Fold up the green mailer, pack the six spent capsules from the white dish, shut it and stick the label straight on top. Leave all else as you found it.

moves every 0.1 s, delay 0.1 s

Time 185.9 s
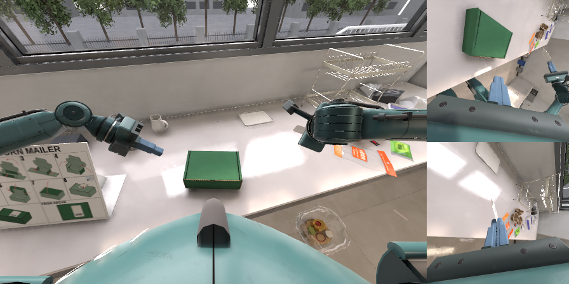C545 R572573337540563567535422552000e622523275 L458584324576565503565424502000e369542265 E500546

R448519505502484499500
R448519501502484499500e470504534 L501502502
R448519499502484499500e469505532 L506515514500501500500
R448520499502484498500e465508532 L512530528
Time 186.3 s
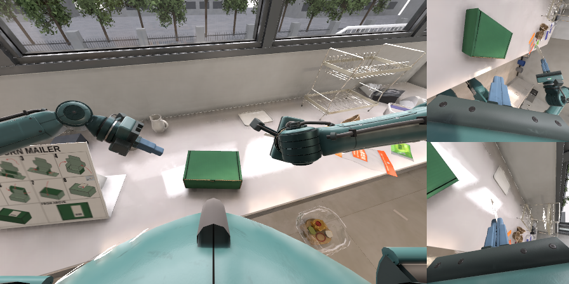C545 R549581338524560576521420557000e610524291 L458584325576565503565424502000e369542265 E500546

R449522501502484498500e465511529 L515537535500502500500
R449522502502484499500e465512525 L515539535500502500500
R449522502501486499500e463513523 L514538535500502500500
R449521503501489499500 L514537535
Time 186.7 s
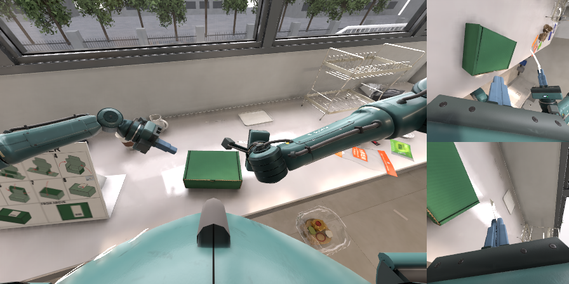C545 R528590338507558581506418558000e595529303 L465600339577564500564423500000e377549279 E500546

R451521504 L515538535501501500500
R454520503500498500500 L513536533501501500500
R461517502 L508522521
R470513501e468512506 L503507507
